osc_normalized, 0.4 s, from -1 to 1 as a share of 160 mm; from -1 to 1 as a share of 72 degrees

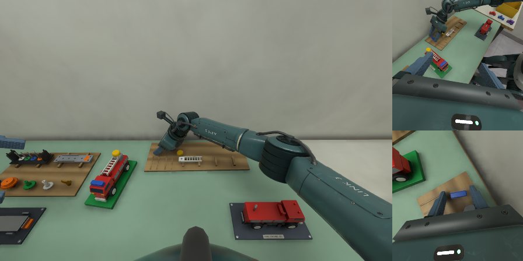R 584 150 27, 18 60 -78, 96 -28 1, 55. L 290 335 278, 38 -73 -57, -90 -42 -6, 110. Base. Head 0 40. Camera 114 0 509, 77 0 -64, 0 -100 0

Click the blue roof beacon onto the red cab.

[0.000, 0.000, -0.012, 0.000, 0.000, 0.000, 0.52, 0.000, 0.000, 0.000, 0.000, 0.000, 0.000, -1.00, 0.000, 0.000, 0.000, 0.000, 0.000]
